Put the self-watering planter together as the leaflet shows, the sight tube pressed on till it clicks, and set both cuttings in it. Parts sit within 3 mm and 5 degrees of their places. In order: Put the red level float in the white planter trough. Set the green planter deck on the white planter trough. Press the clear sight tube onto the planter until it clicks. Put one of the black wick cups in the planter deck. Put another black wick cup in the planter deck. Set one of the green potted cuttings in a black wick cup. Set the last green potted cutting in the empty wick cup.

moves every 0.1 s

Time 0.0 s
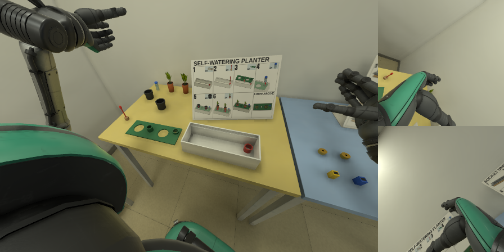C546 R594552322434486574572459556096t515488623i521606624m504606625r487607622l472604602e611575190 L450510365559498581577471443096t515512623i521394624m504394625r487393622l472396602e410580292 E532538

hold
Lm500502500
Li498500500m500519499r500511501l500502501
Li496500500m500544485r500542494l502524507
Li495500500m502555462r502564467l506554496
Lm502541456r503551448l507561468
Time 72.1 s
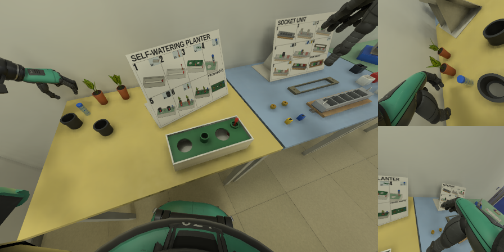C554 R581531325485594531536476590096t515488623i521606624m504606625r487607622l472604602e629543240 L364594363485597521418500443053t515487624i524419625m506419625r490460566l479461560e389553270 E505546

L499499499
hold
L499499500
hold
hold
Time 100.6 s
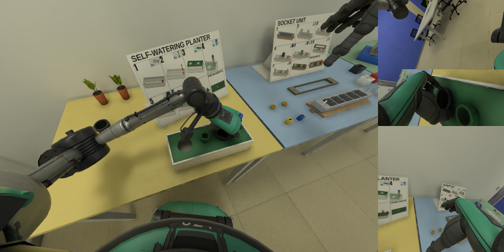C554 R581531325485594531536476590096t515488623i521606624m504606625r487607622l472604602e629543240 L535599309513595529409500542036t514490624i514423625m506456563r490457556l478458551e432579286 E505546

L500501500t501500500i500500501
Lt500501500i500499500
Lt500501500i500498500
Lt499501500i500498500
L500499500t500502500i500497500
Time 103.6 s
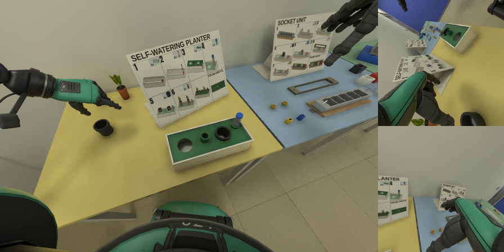C554 R581531325485594531536476590096t515488623i521606624m504606625r487607622l472604602e629543240 L427583324492595532404501473060t515504624i515402625m506456574r490460566l479461560e383566233 E505546

L458531505500493501500
L465528504500495501500
L472522503500496501500
L483513502
L494505500
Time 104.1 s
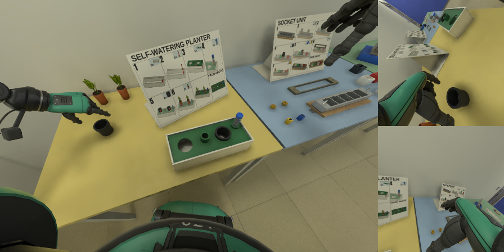C554 R581531325485594531536476590096t515488623i521606624m504606625r487607622l472604602e629543240 L412594326490594531406501466060t515504624i515402625m506456574r490460566l479461560e386572227 E505546

L500501500
hold
L500500500t500499500i500501500
L500506500t500495500i500505500
L501514500
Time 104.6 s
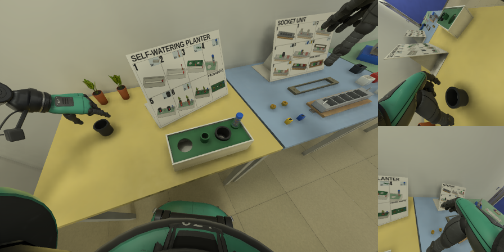C554 R581531325485594531536476590096t515488623i521606624m504606625r487607622l472604602e629543240 L412596326489594531406500466056t515501625i515405626m506456574r490460566l479461560e386573227 E505546

L502518500t500499500i500501500
L501516499t500493501i500506501m500500499r500500499l500500499
L500514499500499500500t500499500i500501500m500500501r499500500l500501500
L500514499t500491501i500509501m500500499r500500499l500500499
L500510500t501486500i501514500m500500497r500500497l500500497
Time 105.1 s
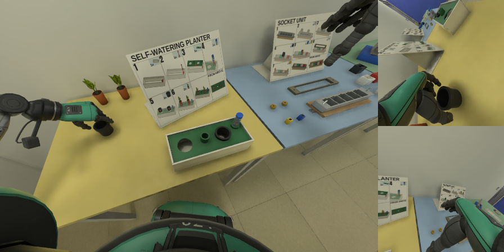C554 R581531325485594531536476590096t515488623i521606624m504606625r487607622l472604602e629543240 L412605326489595531406500465046t515495625i515412626m506456574r490460565l479461559e388575225 E505546

L500504500t500503499i500497499m500500499r500500499l500500499
Lm500500502r500500502l500500501
Lt499511499i499489499r500500502
Lt500501500i500499500
Lt500495500i500505500
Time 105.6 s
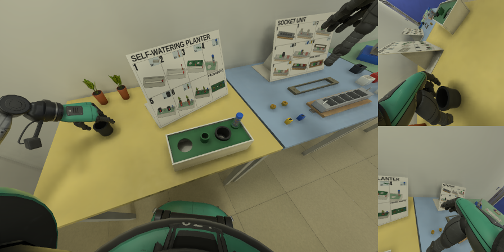C554 R581531325485594531536476590096t515488623i521606624m504606625r487607622l472604602e629543240 L412605326489595531406500465051t515498624i515408625m506456575r490460566l478461559e389576225 E505546

Lt500495500i500505500
Lt500496500i500504500
Lt500496500i500505500
Lt500496500i500505500
Lt500496500i500505500
Lt500496500i500505500
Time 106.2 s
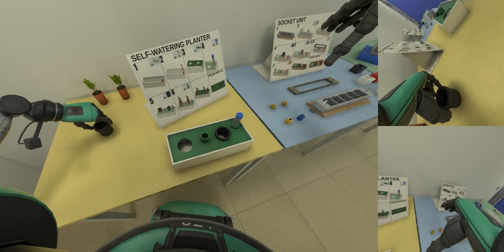C554 R581531325485594531536476590096t515488623i521606624m504606625r487607622l472604602e629543240 L413605326489595531406500466039t515491624i515417625m506456575r490460566l478461559e389576225 E505546

Lt500496500i500505500
Lt500501500i500501500
Lt501493500i501508500m500500498r500500499l501500499
Lt501484498i501515498m500500497r500500497l501500497
Lt502479497i502520497m500500497
L501490500m500500497r500500497
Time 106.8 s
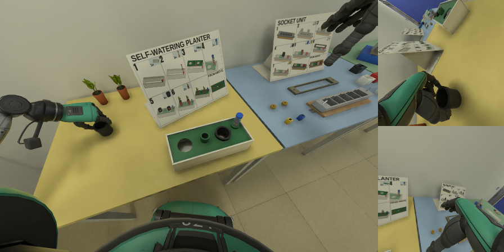C554 R581531325485594531536476590096t515488623i521606624m504606625r487607622l472604602e629543240 L412605326489595531406500466035t515488624i515420625m506456572r490460563l479461557e389576225 E505546

L503477500t501478497i502521496m500500497r500500497l501500498
L512469497500504500500m500500497l501500498
L524468493500509500500m500500497r500500497l500500498
L533468491500512500500i502521496m500500497r500500497l500500498e491486511
L538468489500513500500
